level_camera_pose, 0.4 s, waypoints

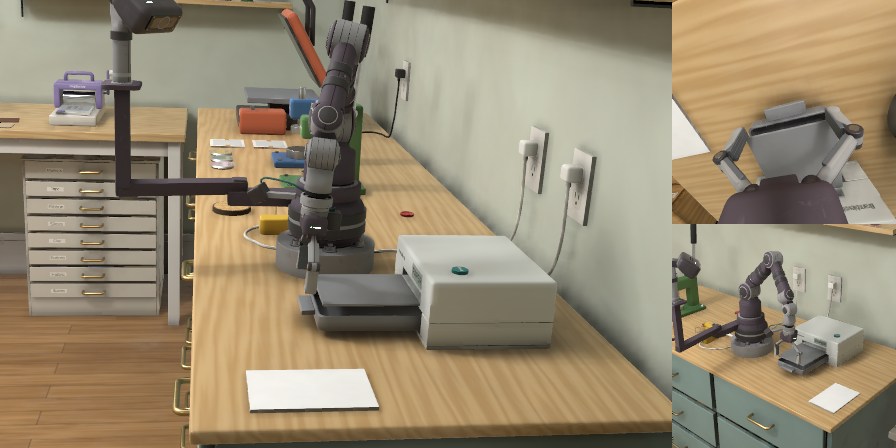R -20 440 1200, -8 100 -1, -14 0 99, 92. Camera 502, 2 28 96, 100 -5 0
R495610550492600499486500599092

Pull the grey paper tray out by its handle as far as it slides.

R495619550491600498486501599092
